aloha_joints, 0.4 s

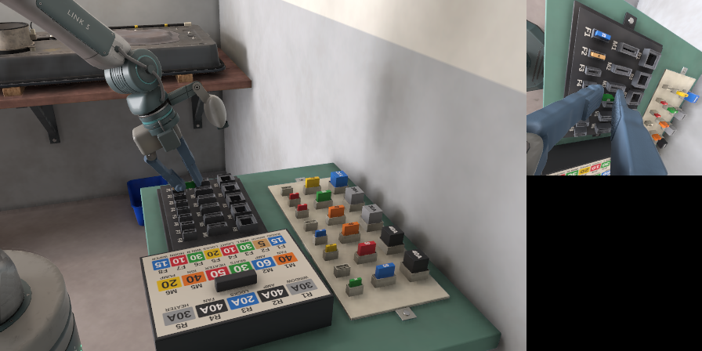R joints -36 1 134 -21 27 133, 399 214 886, 37 6 -93, 91 16 37, 18. Torso joints 20. Base. Camera 450 -644 1336, 10 88 -46, 99 -11 0
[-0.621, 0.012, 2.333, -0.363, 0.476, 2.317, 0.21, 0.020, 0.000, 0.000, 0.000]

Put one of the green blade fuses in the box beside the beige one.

[-0.715, 0.025, 2.365, -0.426, 0.460, 2.470, 0.00, 0.020, 0.000, 0.000, 0.000]
